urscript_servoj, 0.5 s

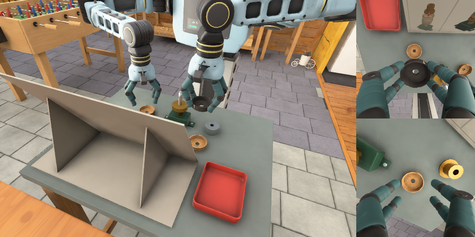R joints 86 36 -92 109 -95 87 -57, 423 -92 67, 0 -1 -100, 65 -76 1, 56, tips 19 -36 132, 19 36 131, -19 36 131, -19 -36 131. L joints 113 38 -108 102 -73 83 -25, 467 138 156, -1 -1 -100, 11 -99 1, 39, tips 19 28 130, 19 -28 131, -19 -28 131, -19 28 131. Torso joints 657. Base. Camera 900 278 458, -70 -34 -63, -46 89 3
servoj([1.5019, 0.6286, -1.6088, 1.9111, -1.6549, 1.5199, -0.9969]) # right
rq_move(127) # right
set_thumb([0.019, -0.036, 0.132]) # right
set_index([0.019, 0.036, 0.131]) # right
set_middle([-0.019, 0.036, 0.131]) # right
set_ring([-0.019, -0.036, 0.131]) # right
servoj([1.9652, 0.6716, -1.8859, 1.7721, -1.2765, 1.4488, -0.4315]) # left
rq_move(165) # left
set_thumb([0.019, 0.028, 0.130]) # left
set_index([0.019, -0.028, 0.131]) # left
set_middle([-0.019, -0.028, 0.131]) # left
set_ring([-0.019, 0.028, 0.131]) # left
set_torso([0.657])
set_base([0.000, 0.000, 0.0000])

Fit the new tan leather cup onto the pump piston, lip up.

servoj([1.4785, 0.6170, -1.6264, 1.9179, -1.6784, 1.4966, -0.9764]) # right
servoj([1.8518, 0.7589, -1.9531, 1.4858, -1.3502, 1.4044, -0.8049]) # left
rq_move(201) # left
set_thumb([0.019, 0.015, 0.127]) # left
set_index([0.019, -0.008, 0.125]) # left
set_middle([-0.019, -0.007, 0.125]) # left
set_ring([-0.019, 0.009, 0.125]) # left
